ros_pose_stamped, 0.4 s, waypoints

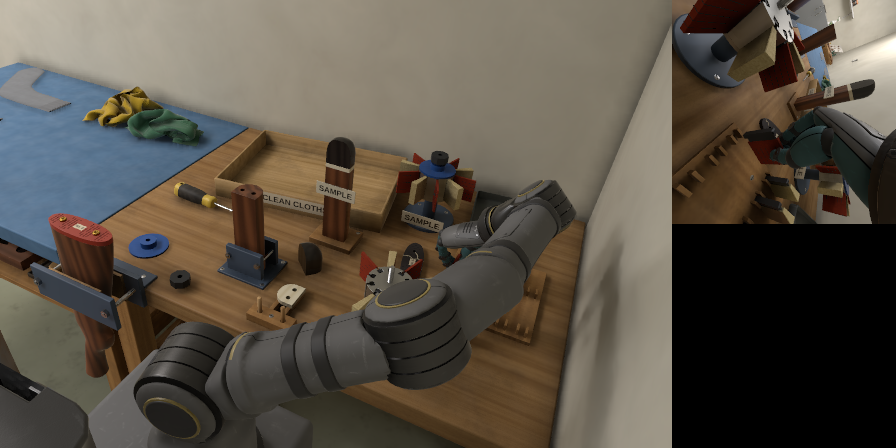R 493 -198 79, 34 -1 -94, 1 100 0, 0, tips 13 33 105, 17 46 106, 4 45 106. Base. Camera -220 -282 636, 75 32 -58, 44 -90 6
pose: {position: {x: 0.4934, y: -0.1976, z: 0.0794}, orientation: {x: 0.005, y: 0.985, z: -0.003, w: 0.174}}
gripper: {position: 0.0000}
thumb: {thumb_x: 0.0128, thumb_y: 0.0330, thumb_z: 0.1048}
index: {index_x: 0.0174, index_y: 0.0457, index_z: 0.1058}
middle: {middle_x: 0.0038, middle_y: 0.0454, middle_z: 0.1060}
base: {forward: 0.0000, left: 0.0000, turn_left: 0.000}

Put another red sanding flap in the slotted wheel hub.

pose: {position: {x: 0.4667, y: -0.1883, z: 0.1794}, orientation: {x: 0.183, y: 0.967, z: -0.031, w: 0.172}}
thumb: {thumb_x: 0.0135, thumb_y: 0.0410, thumb_z: 0.1024}
index: {index_x: 0.0170, index_y: 0.0405, index_z: 0.1040}
middle: {middle_x: 0.0040, middle_y: 0.0419, middle_z: 0.1047}
base: {forward: -0.0001, left: 0.0000, turn_left: 0.000}
